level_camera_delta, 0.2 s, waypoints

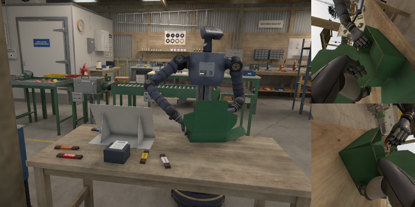R 247 586 1515, 16 84 -52, 98 -7 20, 5, tips 15 40 122, 20 60 125, 5 59 124, -13 57 122, -28 59 109. L 508 508 1549, -12 78 -62, 98 17 4, 30, tips 15 -24 124, 21 -69 125, 4 -69 125, -13 -70 122, -28 -71 110. Base. Camera 611, 0 23 97, 100 -2 0

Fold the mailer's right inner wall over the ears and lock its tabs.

R500502513499506500495t501513495i500491497m500499499r500497499l500500500 L512487499513499514499t500500500i500500500m500500500r500500500 B500500500
